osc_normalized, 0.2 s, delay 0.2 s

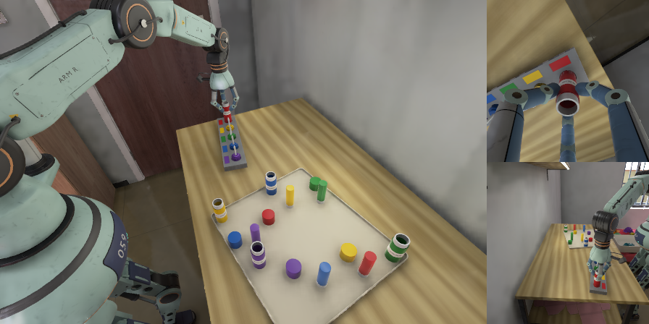R 478 479 85, -1 0 -100, 91 42 -1, 25, tips 0 -21 146, 18 10 146, -17 10 146. Base. Camera 328 -394 551, 16 74 -66, 95 -30 -11

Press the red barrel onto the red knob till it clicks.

[0.001, 0.001, -0.050, 0.000, 0.000, 0.000, 0.87, 0.000, -0.021, 0.003, 0.023, 0.015, 0.012, -0.028, 0.008, 0.017, 0.000, 0.000, 0.000]
